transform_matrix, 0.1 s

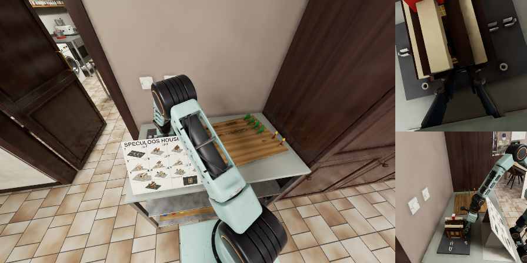R 634 221 57, 37 1 -93, 1 -100 -1, 28. Base. Camera 1 122 743, 71 -11 -70, -16 -99 0
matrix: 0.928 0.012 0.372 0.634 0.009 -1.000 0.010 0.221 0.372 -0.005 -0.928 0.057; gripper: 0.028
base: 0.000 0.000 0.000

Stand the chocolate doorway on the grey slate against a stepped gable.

matrix: 0.928 0.012 0.373 0.634 0.009 -1.000 0.010 0.221 0.374 -0.006 -0.928 0.050; gripper: 0.019
